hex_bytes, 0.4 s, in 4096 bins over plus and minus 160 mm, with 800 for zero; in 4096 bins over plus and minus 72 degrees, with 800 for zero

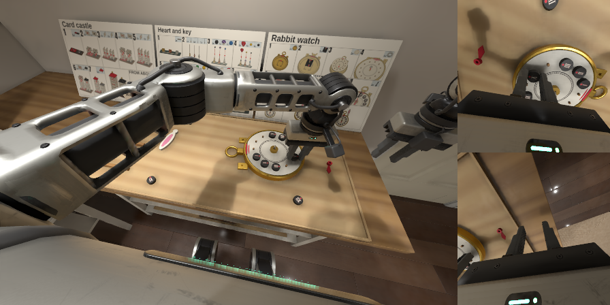R 444 349 252, 0 100 0, 93 0 -37, 35. L 204 379 272, 0 100 0, -100 0 9, 24. Base. Head 10 53. Camera 439, 0 80 60, 100 0 0

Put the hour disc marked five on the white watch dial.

800800800800800800AED7FF7FA88D800800800FFF800800800800800
